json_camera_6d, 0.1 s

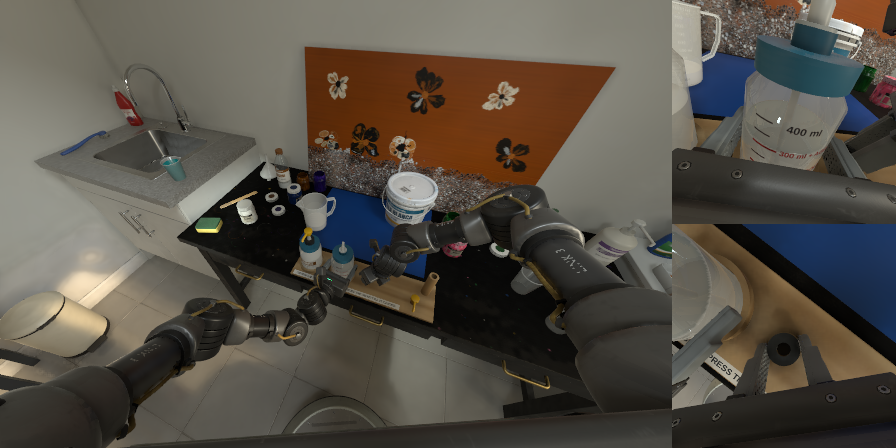R 121 194 816, -17 43 89, 87 -35 34, 35. L 29 144 820, 48 -52 70, 87 35 -34, 79. Base. Head -3 46. Camera 749, 0 -69 -72
{"right": {"position": [0.121, 0.194, 0.816], "rotation": [-0.458, -0.831, 0.317, 0.873, -0.353, 0.336], "gripper": 0.035}, "left": {"position": [0.029, 0.144, 0.820], "rotation": [0.067, -0.778, -0.625, 0.874, 0.348, -0.339], "gripper": 0.079}, "base": [0.000, 0.000, 0.000], "head": [-0.052, 0.803]}

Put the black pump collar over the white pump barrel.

{"right": {"position": [0.121, 0.193, 0.816], "rotation": [-0.456, -0.832, 0.316, 0.874, -0.352, 0.336], "gripper": 0.029}, "left": {"position": [0.029, 0.144, 0.820], "rotation": [0.067, -0.777, -0.625, 0.874, 0.348, -0.339], "gripper": 0.075}, "base": [0.000, 0.000, 0.000], "head": [-0.052, 0.803]}
